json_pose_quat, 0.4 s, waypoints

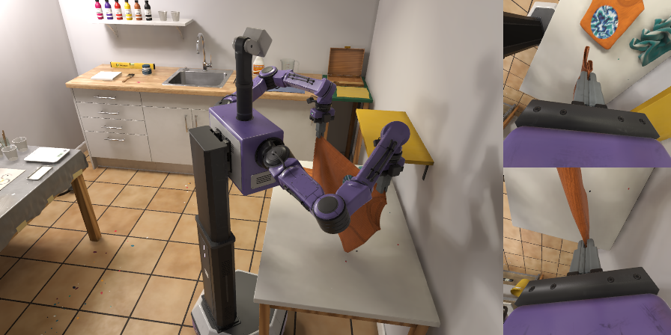R 346 -451 405, 2 1 -100, 99 -14 2, 4. L 403 -18 405, 1 1 -100, 99 -13 1, 4. Base. Camera -494 -1112 1094, 38 76 -53, 89 -45 0
{"right": {"position": [0.346, -0.451, 0.405], "rotation": [0.003, 0.755, 0.656, 0.008], "gripper": 0.004}, "left": {"position": [0.403, -0.018, 0.405], "rotation": [0.001, 0.752, 0.660, 0.005], "gripper": 0.004}, "base": [0.000, 0.000, 0.000]}

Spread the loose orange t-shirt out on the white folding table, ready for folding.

{"right": {"position": [0.359, -0.451, 0.401], "rotation": [-0.001, 0.755, 0.656, 0.003], "gripper": 0.000}, "left": {"position": [0.416, -0.018, 0.401], "rotation": [-0.004, 0.752, 0.659, 0.001], "gripper": 0.000}, "base": [0.050, 0.000, 0.002]}
